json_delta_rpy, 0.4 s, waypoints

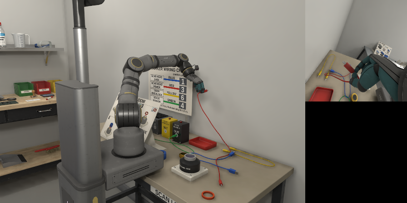R 515 -8 308, 23 -17 -96, -37 -92 7, 0, tips 15 32 90, 16 44 91, 5 37 53. Base. Camera -482 -811 531, 62 75 -21, 77 -64 0

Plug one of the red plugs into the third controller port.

{"arm": {"position": {"x": -45.8, "y": 45.4, "z": -80.6}, "rotation": {"roll": -2.0, "pitch": 1.1, "yaw": 1.9}, "thumb": {"thumb_x": 2.6, "thumb_y": 18.3, "thumb_z": -12.7}, "index": {"index_x": 4.0, "index_y": -17.1, "index_z": -13.5}, "middle": {"middle_x": 0.0, "middle_y": 0.1, "middle_z": 0.0}}, "base": {"forward": 0.1, "left": -0.1, "turn_left": 0.0}}
